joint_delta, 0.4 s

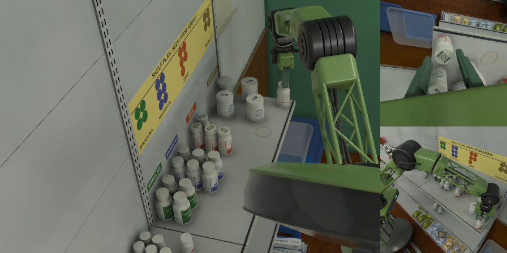R joints 17 43 72 0 65 -88, 963 -276 99, 0 0 -100, -95 33 0, 50. Torso joints 616. Base. Camera -385 528 1145, 75 -24 -61, -38 -92 -11

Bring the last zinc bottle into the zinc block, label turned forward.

R500506509500485500500 B500500500
